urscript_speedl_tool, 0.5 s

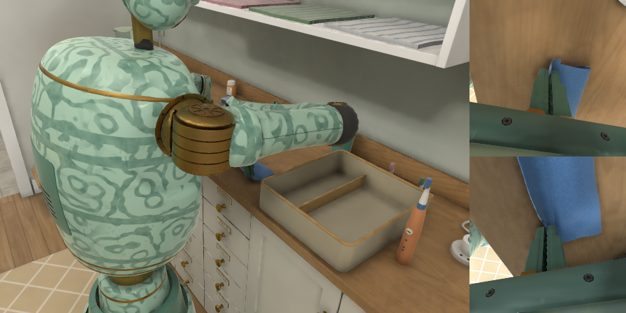R 61 575 920, 23 97 13, 84 -26 47, 2. L -57 573 1112, 22 97 12, 84 -25 48, 2. Base. Camera 600, 2 49 87, 100 -3 0

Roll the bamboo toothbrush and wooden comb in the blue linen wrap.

speedl(in_tool([0.001, -0.006, 0.011, 0.23, 0.00, 0.00]), a=5) # right
rq_move(215) # right
speedl(in_tool([0.000, -0.005, 0.011, 0.22, 0.00, 0.00]), a=5) # left
rq_move(215) # left
set_base([0.000, 0.000, 0.000])
